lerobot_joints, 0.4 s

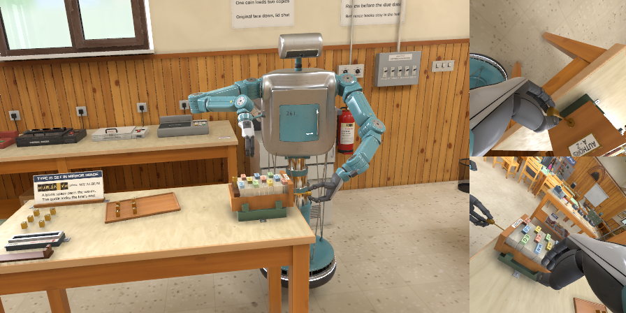R joints 79 62 -77 126 50 -73 64, 473 -235 203, 1 2 -100, 100 5 1, 18, tips 15 30 124, 21 63 126, 4 63 125. L joints 54 19 -62 55 105 -52 109, 567 8 57, 19 -98 0, 8 2 100, 16, tips 15 -31 124, 24 -62 125, 6 -61 125. Torso joints 349. Base. Camera 1893 -160 631, -95 -10 -30, -9 100 -5
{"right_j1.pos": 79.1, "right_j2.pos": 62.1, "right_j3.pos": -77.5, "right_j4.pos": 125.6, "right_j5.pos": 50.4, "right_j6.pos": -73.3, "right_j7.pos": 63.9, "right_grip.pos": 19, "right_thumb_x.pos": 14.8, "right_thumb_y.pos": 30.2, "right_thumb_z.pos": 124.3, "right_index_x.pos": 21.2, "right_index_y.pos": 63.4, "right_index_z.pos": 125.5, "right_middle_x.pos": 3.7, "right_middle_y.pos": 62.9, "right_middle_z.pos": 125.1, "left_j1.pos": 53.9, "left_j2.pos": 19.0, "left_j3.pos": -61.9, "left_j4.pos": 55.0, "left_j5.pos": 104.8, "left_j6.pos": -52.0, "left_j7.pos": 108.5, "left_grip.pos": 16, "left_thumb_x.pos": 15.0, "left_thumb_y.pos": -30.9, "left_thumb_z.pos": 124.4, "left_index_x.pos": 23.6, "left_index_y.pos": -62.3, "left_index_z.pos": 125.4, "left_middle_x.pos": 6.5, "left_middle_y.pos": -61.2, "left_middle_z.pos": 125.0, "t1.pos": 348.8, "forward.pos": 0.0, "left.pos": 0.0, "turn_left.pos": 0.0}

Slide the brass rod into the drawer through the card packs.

{"right_j1.pos": 79.1, "right_j2.pos": 62.1, "right_j3.pos": -77.5, "right_j4.pos": 125.6, "right_j5.pos": 50.4, "right_j6.pos": -73.3, "right_j7.pos": 63.9, "right_grip.pos": 19, "right_thumb_x.pos": 14.9, "right_thumb_y.pos": 30.5, "right_thumb_z.pos": 124.2, "right_index_x.pos": 21.2, "right_index_y.pos": 63.4, "right_index_z.pos": 125.5, "right_middle_x.pos": 3.7, "right_middle_y.pos": 63.0, "right_middle_z.pos": 125.0, "left_j1.pos": 55.5, "left_j2.pos": 13.7, "left_j3.pos": -62.3, "left_j4.pos": 50.1, "left_j5.pos": 103.6, "left_j6.pos": -51.3, "left_j7.pos": 109.0, "left_grip.pos": 1, "left_thumb_x.pos": 15.4, "left_thumb_y.pos": -35.5, "left_thumb_z.pos": 123.3, "left_index_x.pos": 23.1, "left_index_y.pos": -60.2, "left_index_z.pos": 124.7, "left_middle_x.pos": 6.3, "left_middle_y.pos": -60.2, "left_middle_z.pos": 124.5, "t1.pos": 348.7, "forward.pos": 0.0, "left.pos": 0.0, "turn_left.pos": 0.0}
